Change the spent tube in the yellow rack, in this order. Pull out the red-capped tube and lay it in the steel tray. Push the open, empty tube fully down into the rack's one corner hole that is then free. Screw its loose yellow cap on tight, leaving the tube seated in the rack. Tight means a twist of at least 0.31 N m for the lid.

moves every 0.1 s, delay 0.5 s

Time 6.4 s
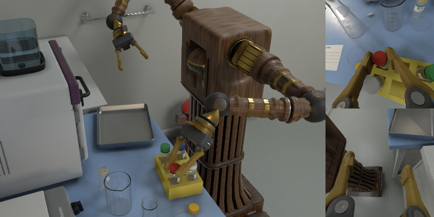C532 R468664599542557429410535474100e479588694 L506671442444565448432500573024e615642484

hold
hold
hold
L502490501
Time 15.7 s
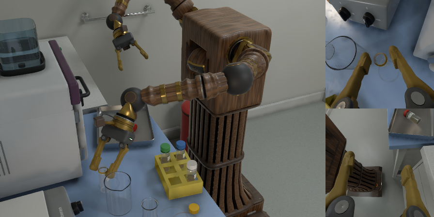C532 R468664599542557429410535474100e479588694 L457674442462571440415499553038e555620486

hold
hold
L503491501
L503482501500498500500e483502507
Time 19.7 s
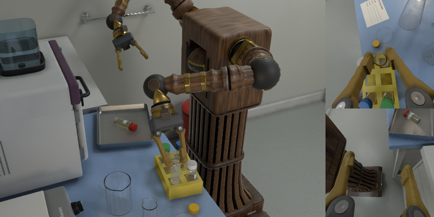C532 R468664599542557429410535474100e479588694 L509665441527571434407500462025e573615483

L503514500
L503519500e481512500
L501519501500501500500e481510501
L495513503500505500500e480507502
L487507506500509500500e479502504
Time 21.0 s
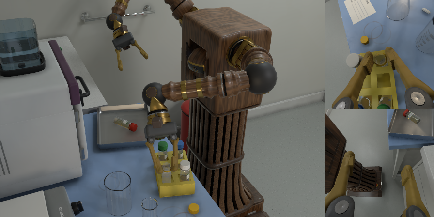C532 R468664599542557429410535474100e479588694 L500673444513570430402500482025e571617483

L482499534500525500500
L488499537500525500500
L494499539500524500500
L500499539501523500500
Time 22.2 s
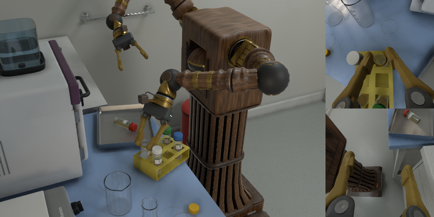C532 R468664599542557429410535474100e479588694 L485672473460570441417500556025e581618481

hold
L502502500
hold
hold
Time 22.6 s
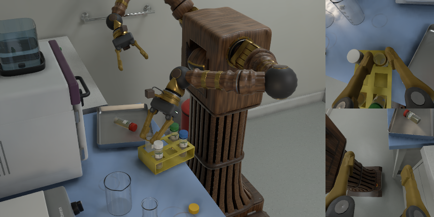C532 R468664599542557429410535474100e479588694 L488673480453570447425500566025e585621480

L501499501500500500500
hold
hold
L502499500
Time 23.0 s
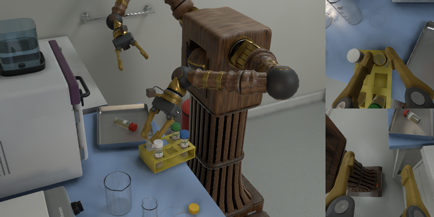C532 R468664599542557429410535474100e479588694 L488673480452570447426500567025e586621480

hold
L502499500500500500510
hold
hold
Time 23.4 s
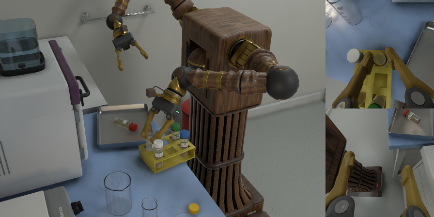C532 R468664599542557429410535474100e479588694 L488673480452570447426500567025e586621480

hold
R502499499 L503497501
R503500492499501501500 L505491503
R505500483497501501493 L509482506501500500500
R508501471495502502500 L512471509501499500500
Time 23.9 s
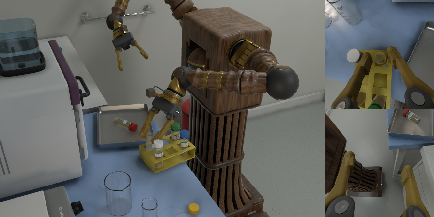C532 R468664599542557429410535474100e479588694 L488673480452570447426500567035e586621480

R510501461494503503487 L515465509503497501500
R511502452493504503500 L516466503508490504500
R512502447492505504494 L517472495514484506500
R513503443491505504500 L517481485519478509500
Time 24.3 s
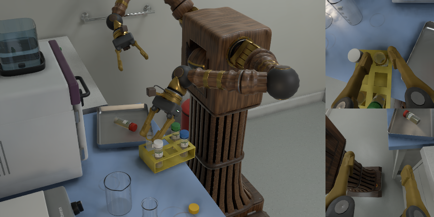C532 R469665597541556429410534474100e478589693 L488671481452570447426500567035e587620481

R513503442491505504494 L516489480522475510503
R513503441490505504500 L516495476523472510500
R513503441490505504493 L515499474523471510500
R513503441490506504500 L515501473522470510500
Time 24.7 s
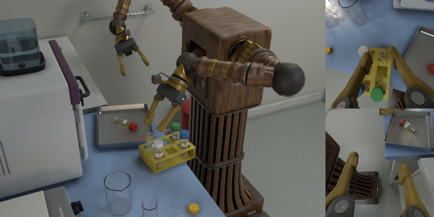C532 R471665583537553424408530475081e473592686 L493660482454572448421493561035e591619481

R514503441491506504494 L515504473521470509500
R514503440491506504500 L516505473521469508500
R514503440491506504494 L515506473520469507500e491502498
R513503441491506504500 L515507473519468507500
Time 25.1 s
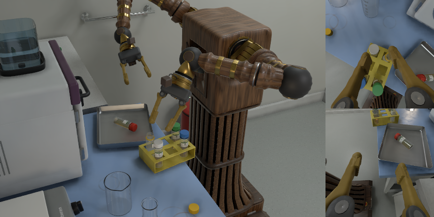C532 R475667564531546417405523477068e465602676 L497658475459579455409471531038e596621481

R513503441491506504494 L515507473519468506503
R513504441491506504500 L515508473518467506500
R513504441491506505496 L515507473518467505500
R513505441491506505500 L515509473517466504500
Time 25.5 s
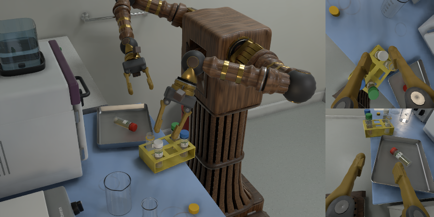C532 R479668545524540412403517481056e458616664 L502660466466586462409459491038e598624481

R512505441491506505500 L514509473517466504500
R512505442491506505500 L514509474516466503500
R512506443492506504500 L514509474515465502500
R511506447492506504500e529535450 L514509474514465501500
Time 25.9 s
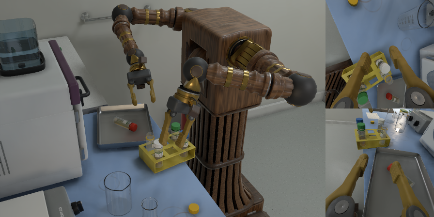C532 R483669526518533407402511485045e457633649 L506662457472591469422459452041e599626481

R510507452493506504500e530530456 L515510474513465501503
R508506461494505504500e528525463 L515511475513465500500
R507505471e524520470 L515511475512464499500
R505503483497502502500e516513482 L514511476512464498500
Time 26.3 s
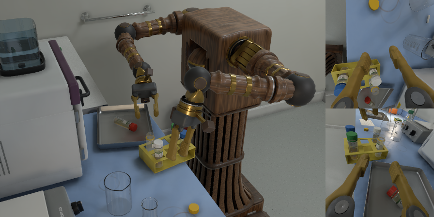C532 R486671507511525404401505490045e463647633 L510666448479595477448469420041e597626480

Re509506489 L514512476511464498500
R502500498 L514514478510464497500
L514515479509464496500
L513517481509464495500
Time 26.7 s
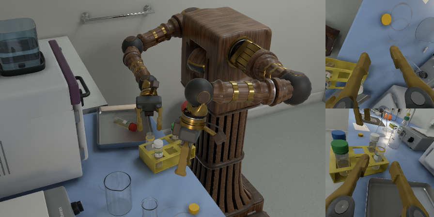C532 R488673493505519402400501495045e471655622 L514669440486598485484482403044e594624480

L512516484508466495500
L510514488506471496500
L508510492504479497500
L506506497502487498500
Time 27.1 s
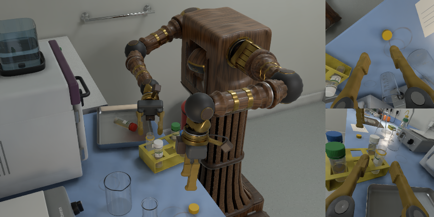C532 R489673491504517402400500496045e473657620 L517674432494600493523495403044e587623480

hold
L504500502
hold
hold
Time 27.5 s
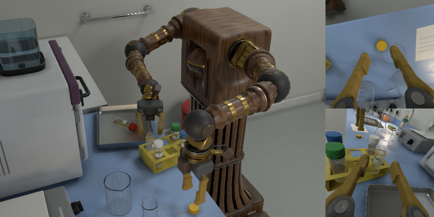C532 R489673491504517402400500496045e473657620 L520679426500600500554500416044e579623480

hold
hold
hold
R503500502
R503499502
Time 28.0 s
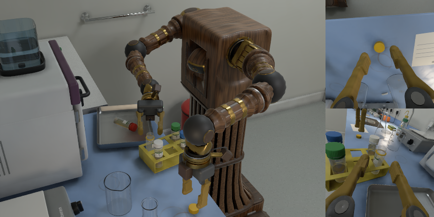C532 R489673491504517402400500496045e473657620 L520680426501600501558500419044e577623480

R503499502
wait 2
R502503495 L504506504
R502506488 L504514504499500501500
R502508480501500499500 L505521504
R503507476 L505523504e486514499
R503506477 L504520504
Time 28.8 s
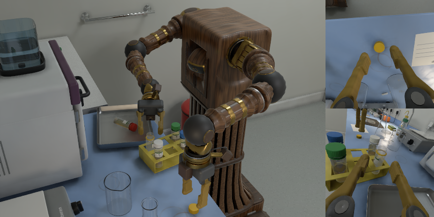C532 R489673491504517402400500496045e472657620 L520680426501600501558500419044e577623480

R503504482500500500500 L504517503
R503503489 L503510503
L503505503
hold
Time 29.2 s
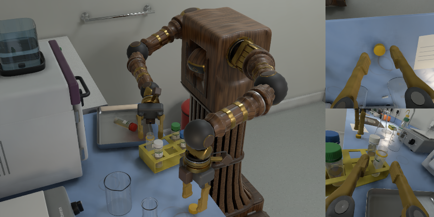C532 R489675486504518402400500496045e476657615 L520686426500600500558500419044e579626480

R502500501500500500460 L504499503500500500460
R502500502500500500460 L504499502500500500460
R502500502500500500460 L503498502500500500460
hold
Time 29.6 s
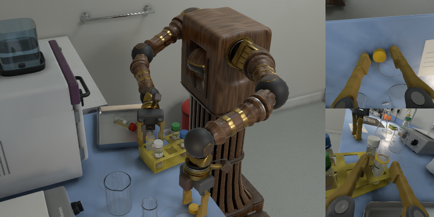C532 R489676481504517402400500496045e481657610 L521690426500600500558500419044e580628479

L503498503
hold
hold
hold
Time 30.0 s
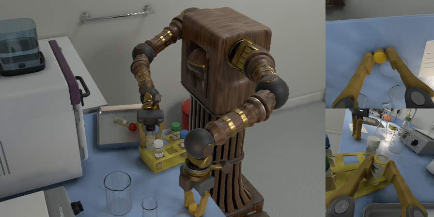C532 R489676480504517402400500496026e481657610 L521690426500600500558500419026e580628479

L503490503
L502480505500497500500
L497468514500488500500
L491460524500478500500
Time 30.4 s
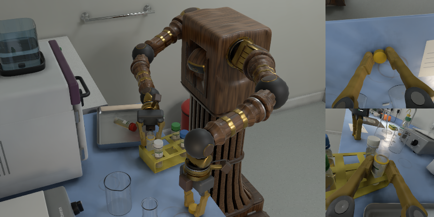C532 R489676480504517402400500496025e481657610 L521690426500600500558500419026e580628479

L485458534500469500500
L481460540500464500500
L479464545500462500500e480484505
L477467547500462500500
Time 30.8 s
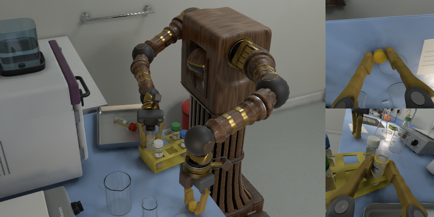C532 R489676480504517402400500496025e481657610 L520686427500600500561500421026e580626479

L476470549500461500500
L475472551501461500500
L474475552501461500500
L474477553501461500500
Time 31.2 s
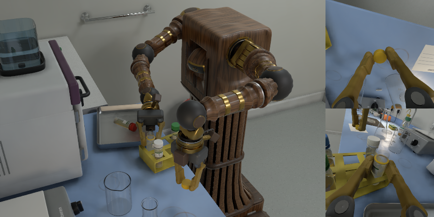C532 R489676480504517402400500496025e481657610 L514673438499600499585500447026e582620481

L474481554501461500500e464483511
L473486554501462500500e464485512
L474496553501465501500e462488511
L475506549500470501500e462491511
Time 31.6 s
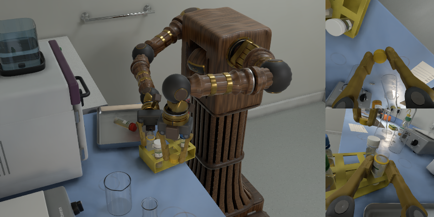C532 R489676480504517402400500496025e481657610 L505664454500600499599500487026e579614482

L480514540500478500500
L486516530500485500500
L493512518
hold
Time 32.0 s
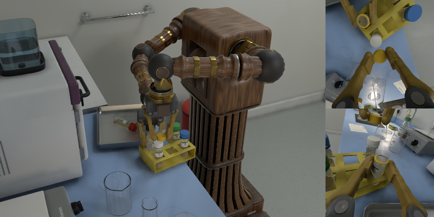C532 R489676480504517402400500496025e481657610 L495660470500600499596500528026e574609485

L501502504
hold
hold
hold
